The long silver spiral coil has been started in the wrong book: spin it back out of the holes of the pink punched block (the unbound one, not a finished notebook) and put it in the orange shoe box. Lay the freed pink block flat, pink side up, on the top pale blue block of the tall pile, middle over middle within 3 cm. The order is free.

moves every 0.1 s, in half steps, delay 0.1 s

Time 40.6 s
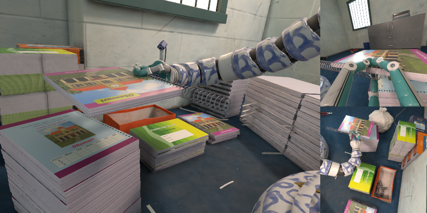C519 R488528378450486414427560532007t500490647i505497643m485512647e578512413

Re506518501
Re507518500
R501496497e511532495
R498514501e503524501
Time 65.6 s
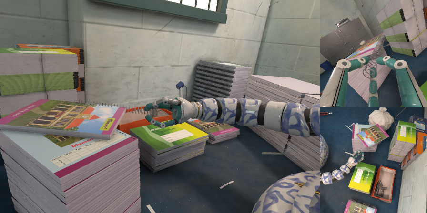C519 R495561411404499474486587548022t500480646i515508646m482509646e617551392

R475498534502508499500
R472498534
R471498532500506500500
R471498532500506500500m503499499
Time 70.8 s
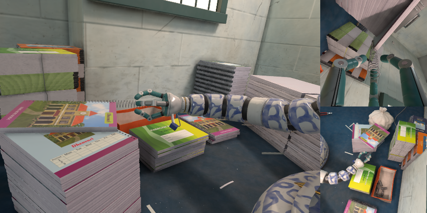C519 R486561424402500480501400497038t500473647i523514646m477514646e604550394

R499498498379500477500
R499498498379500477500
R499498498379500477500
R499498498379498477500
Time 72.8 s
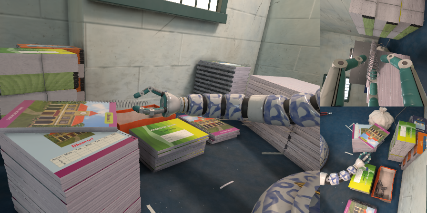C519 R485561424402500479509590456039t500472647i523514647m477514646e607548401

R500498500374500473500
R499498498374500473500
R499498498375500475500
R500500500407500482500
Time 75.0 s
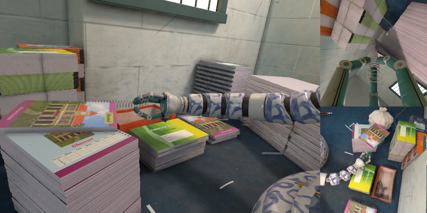C519 R485561424402500480520502402019t500483646i515509646m484509646e609546404

Rt500504499i493496497m506496497
R500498500515500504500e502498503
R500498500551500511500t500504498i493497497
R502498499590500518500t500503498i494497497m505497498
R502498499615500522500i495498498m504498499
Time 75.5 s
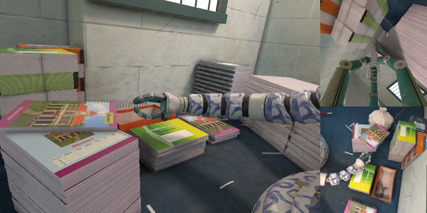C519 R485561424402500480520512403020t500482646i515509646m484509646e609546404

R503498501624500524500m504498498
R501498502625500525500t500505498i493496496m507496496
R500498500625500525500i492495496m509495496e496504491
R502498499625500525500t500506498m509495496
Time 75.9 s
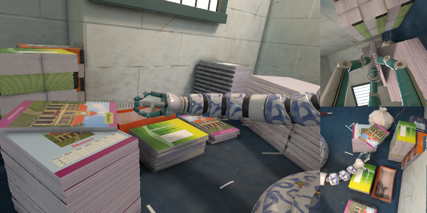C519 R485561424402500480512579440020t500482645i515509646m484510646e608548401

R502498499624500524500t500507497i490494495m510494495
R502498499624500524500
R503498501624500524500i490495495
R503500501625498525500t500506498i491495495
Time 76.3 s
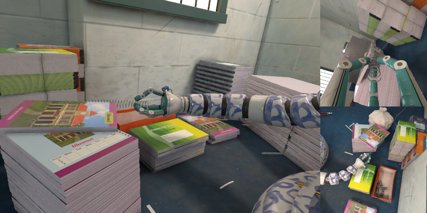C519 R486561424402500480500600499019t500483645i515509646m484509646e607548400

R502500499625498525500e497504495
R503500501625500525500
R501498502624500524500
R501498502624502524500t500505498i492496496m509495496
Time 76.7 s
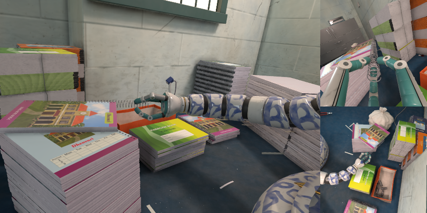C519 R486561424402500479486575565019t500483646i515509646m484509646e607549398

R500498500624500524500m508496496
R503500501625500525500e499500496
R503500501625500525500
R502500499623500527500t500504498
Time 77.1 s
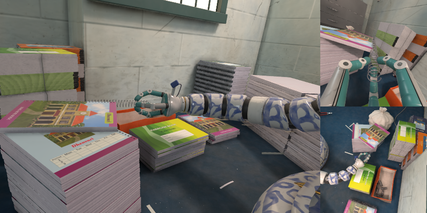C519 R486561425402500480480501598020t500483646i515509646m484510646e606550397

R502498499622500525500
R502498499621500523500t500505498
R503498501618500523500t500506498i491495496m509495496
R502500499618500523500t500507498i490495495m511494495e501500497
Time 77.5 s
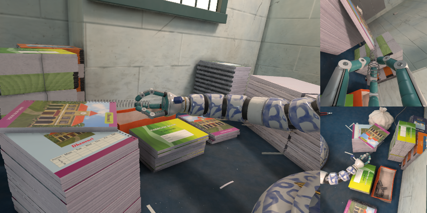C519 R486561425402500480484441579020t500482645i515509646m484510646e605550396

R502498499619500524500
R502498499619500524500t500505498m509495496
R502498499619500524500t500504498i492496496m508496496
R502498499618500526500t500503499i493497497m507496497
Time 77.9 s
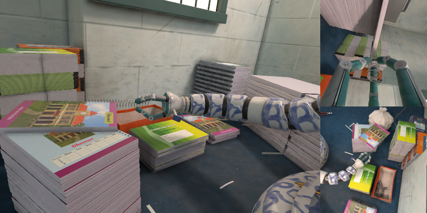C519 R487561425402500480495403522019t500483646i515509646m484510646e605550395

R502498499619500524500i494497497m506497497
R503500501618500523500t500503499e501500502
R503498501618500523500
R502500499618500523500i495497497
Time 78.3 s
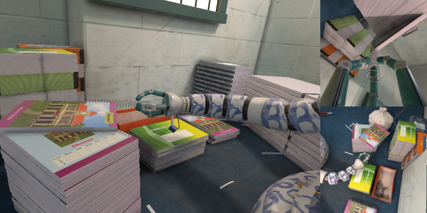C519 R487561425402500480509411455020t500482646i515509646m484510646e604550394

R501498502608500522500
R500498500574500515500
R500498500i493497497m506496497
Rt500505498i492497496
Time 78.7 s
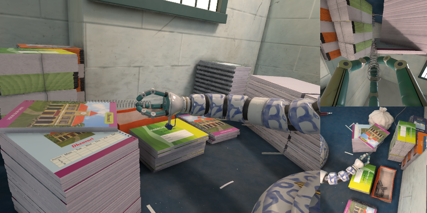C519 R487561425402500480518456412020t500482646i516509646m484510646e604550394

Ri492496496m507495497
hold
hold
hold
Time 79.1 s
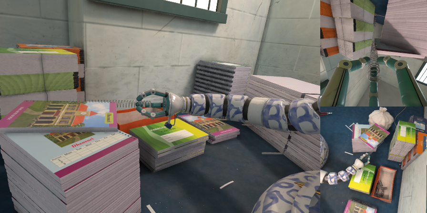C519 R487561425402500480518460410020t500482646i515509646m484509646e604550394

hold
hold
R501496497
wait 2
R500498500
hold
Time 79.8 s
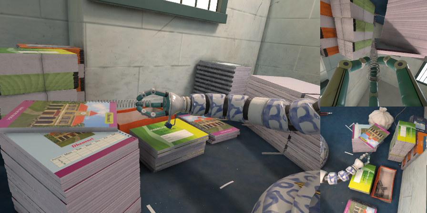C519 R487560424402500480518460410020t500482646i515509646m484509646e604550393

Rt500504498i494497497m507497497
Rt500502499i497498499m503498499
Rt500499500i501500500m499500500
R499500498472500495500t500497500i502501500m498501500
R499498498435500487500t500495500i504502500m496502500
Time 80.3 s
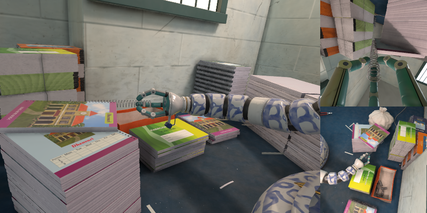C519 R487560425402500480518460410021t500482646i516509646m483510646e604550393

R499498498401500481500t500494500i505503500m495503500e505500507
R497498499385500478500m496502500
R497500499381500476500
R499500498379500477500
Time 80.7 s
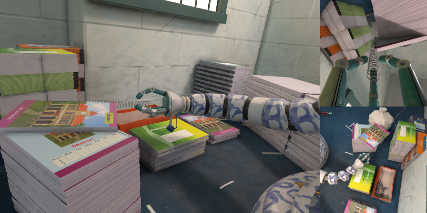C519 R487560425402500480513422438032t500476646i521512646m479512646e604550394

R499500498381500476500
R499498498381500476500
R499498498381500476500e504500509
R499498498379500477500
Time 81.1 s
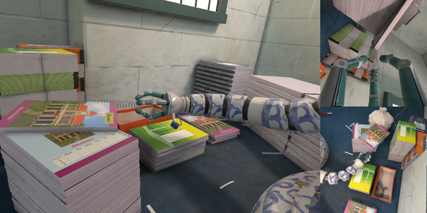C519 R487561424402500480499400504034t500475646i522512646m478513646e604550394

R498500497379500477500
R496498498379500477500
R497498499381500476500
R499498498381500476500e504498509
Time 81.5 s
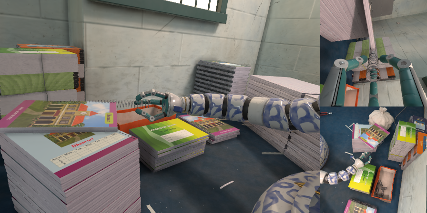C519 R486561424402500480486428568034t500475646i522512646m478513646e605550395

R499498498382500477500
R499500498379500477500
R497498499379500477500
R497498499379500477500
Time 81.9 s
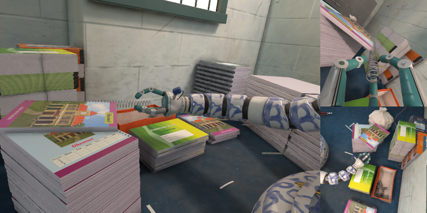C519 R486561424402500480480500598034t500475646i522512646m478513646e606550397

R497498499381500476500e507496510
R499498498381500476500
R499498498381500476500
R499498498381502476500
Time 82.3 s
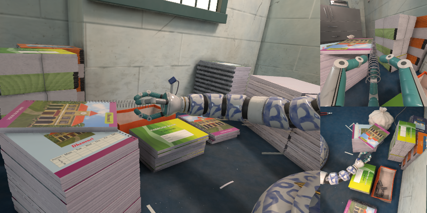C519 R486561424402500479483559579034t500475646i522512646m478513646e606549398

R497498499379500477500
R497498499378500475500e508494512
R499498498375500475500
R498498497375500475500
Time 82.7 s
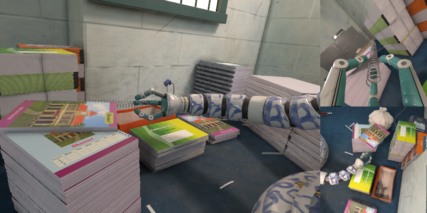C519 R486561424402500480495598521034t500475646i522512646m478513646e607549399

R498498497374500476500
R499498498375500475500
R499498498375500475500e509492513
R499496498375500475500
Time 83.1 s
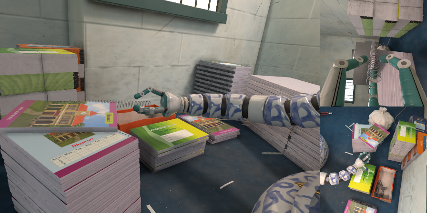C519 R485561424402500480510586450034t500475646i522512646m478513646e608548401

R499498498375500475500
R500498500375500475500
R500498500386500477500
R500498500424500485500
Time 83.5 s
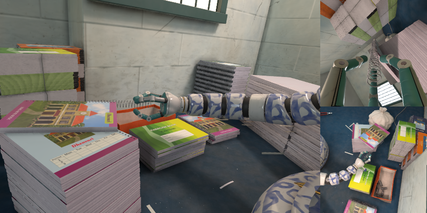C519 R485561424402500480520528406034t500475646i522512646m478513646e609547403

R500498500461500493500
hold
hold
hold
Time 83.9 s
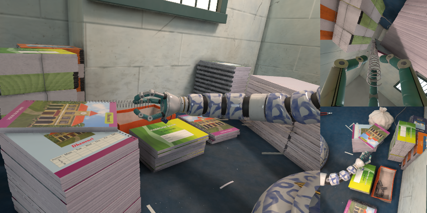C519 R485560424402500480520493402034t500475646i522512646m478513646e609546404

Rt500503500i496498500m504498500
hold
Rt500503500i496498500
Rt500503500i497498500m504498500
Rt500503500
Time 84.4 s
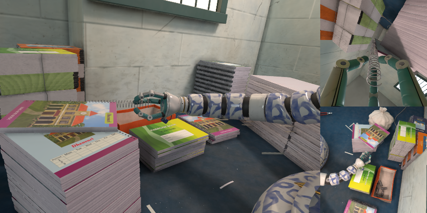C519 R485560424402500480520493402027t500478646i518511646m482511646e609547404

Rt500501500i497498499m502499499
Rt500505498i491495496m507495496
Rt500510496i486492493m513492493
Rt500511495i485491492m515491492
Rm514492493
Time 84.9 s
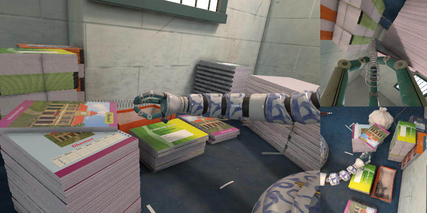C519 R485560424402499480520493402019t500482645i515509646m485509645e609547404

R502500499513500501500
R502500499550500509500
R502500499589500516500e499502496
R502498499615500522500
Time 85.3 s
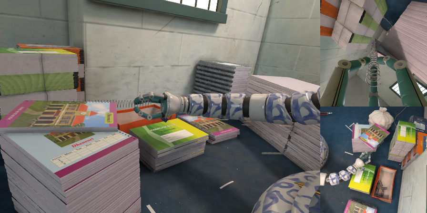C519 R485561424402500480520516403019t500482645i515509646m486509645e609547403

R502498499624500524500
R503498501625500525500
R501498502626500524500
R501498502626500524500e497504495
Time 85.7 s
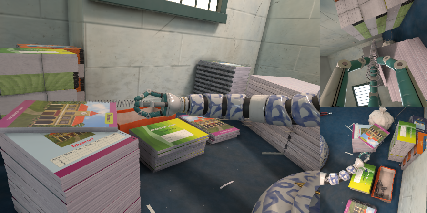C519 R486561424402500480513572432018t500482645i515509646m486509645e609548401

R503498501626500524500
R502498499626500524500
R502498499626500524500
R502498499625500525500i485491491
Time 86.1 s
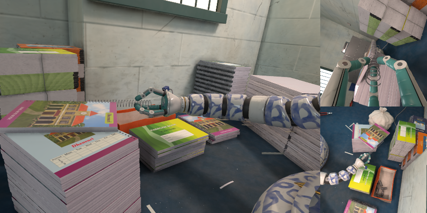C519 R486560424402500480500600499018t500482645i515509646m486509645e608549400

R503500501624500524500
R503500501621500523500e498500497
R503500501621500523500
R502500499621500523500
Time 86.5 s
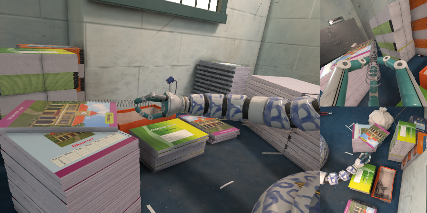C519 R486560424402500480486574565018t500482645i515509646m486509645e607550398

R503500501621500523500
R501498502621502523500
R501498502619502524500
R503498501619500524500
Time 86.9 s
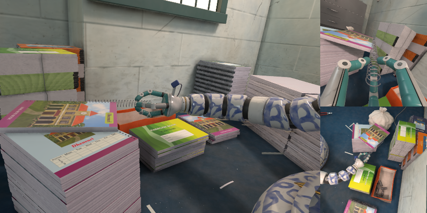C519 R486561424402500480480512597018t500482645i515509646m486509645e606550397

R502498499619500524500e501502497
R502498499621500523500
R502500499621500523500
R502498499621500523500
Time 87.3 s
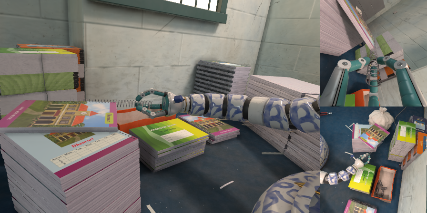C519 R487561424402500480483444581018t500482645i515509646m486509645e606550396

R503498501619500524500
R502498499620500526500
R502498499620500526500
R502498499622500525500e501500497
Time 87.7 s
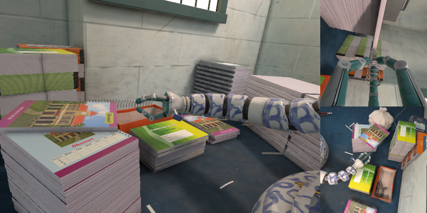C519 R487561424402500480495403525018t500482645i515509646m485508645e605550395

R503498501621500523500
R502498499621500523500
R502498499619500524500
R503498501619500524500
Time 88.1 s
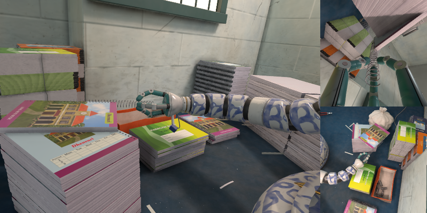C519 R487561424402500480509411456018t500482645i515509646m486508645e605550394

R503498501619500524500
R500498500593500518500t500508497i486490491m513493493
R500498500554500511500
hold
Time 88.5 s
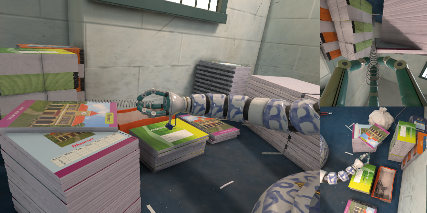C519 R487560424402500480517455412018t500482645i515509646m486509645e604550393

R500500500506498501500
hold
hold
R502498499500500500500t500506498i490494495m508495496
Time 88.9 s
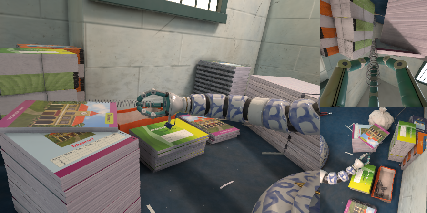C519 R487560425402500480518460410019t500482645i515508646m486509645e604550393

R502498499494500499500t500501499i498498499m502499499
R499498498461500493500t500498500i501501500m499501500e508500504
R497498499424500485500t500497500i503502500m497502500
R497500499395500478500t500496500i503502500m497502500
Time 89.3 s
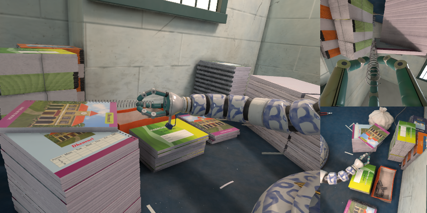C519 R488561425402500480517449415022t500480645i517509647m485510646e604550393

R499498498384500476500
R499498498379500477500t500499500m498501500
R498498497379500477500i502501500m498501500
R499498498379500477500t500499501i502502500m497501501e505500507
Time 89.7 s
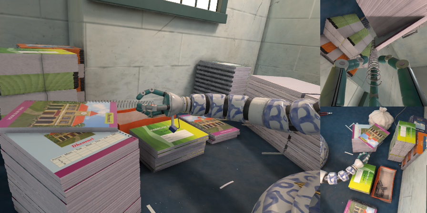C519 R487560424402500481505403475028t500477645i519511646m482512645e605550394

R499498498381500476500t500498501i502502500m497501501
R499498498380500478500i502501500
R498498497380500478500
R496498498380500478500t500499500m499500500
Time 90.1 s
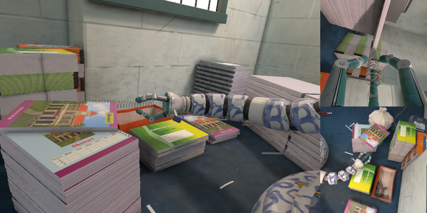C519 R487560424402500481493407535033t500476646i521512647m479512646e605550394

R496500498379498477500e504498509
R497500499379500477500
R499500498379500477500
R499498498381500476500
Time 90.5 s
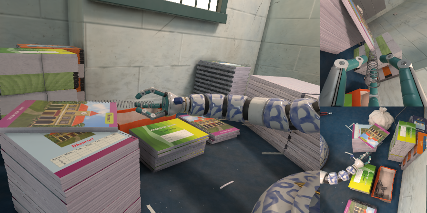C519 R486561424402500480483454587034t500475646i522512647m479512646e605550395

R499498498381500476500
R499498498381500476500e506496508
R499500498379500477500
R497500499379500477500
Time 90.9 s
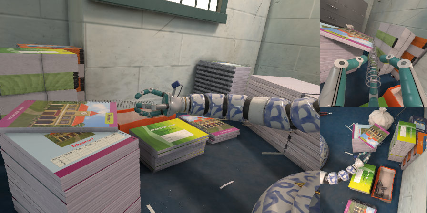C519 R486560424402500480481532593034t500475646i522512647m479512646e606550396

R497500499379500477500
R497498499381500476500e507496510
R499498498381500476500
R499498498382500477500
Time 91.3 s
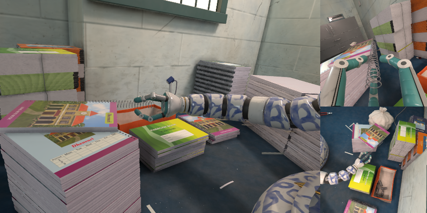C519 R486561424402500480490587549034t500475646i522512647m479512646e607549398

R499498498380500478500
R499498498379500477500e507494510
R499498498376500476500
R499496498375500475500
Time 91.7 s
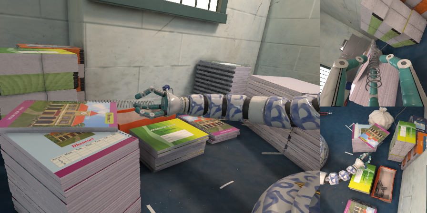C519 R486561424402500480502599489034t500475646i522512647m479512646e607549399

R499498498375500475500
R499498498375500475500
R499498498374500476500e509492513
R499498498374500476500
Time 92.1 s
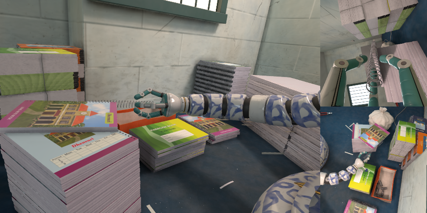C519 R486561424402500480515565426034t500475646i522512647m479512646e608548401

R500498500375500475500
R500498500393500479500
R500498500432500486500
hold
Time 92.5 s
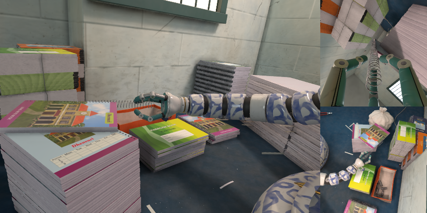C519 R486561424402500480520501402034t500475646i522512647m479512646e610547403

hold
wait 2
Rt500504500i496498500m504498500
hold
Ri496498500
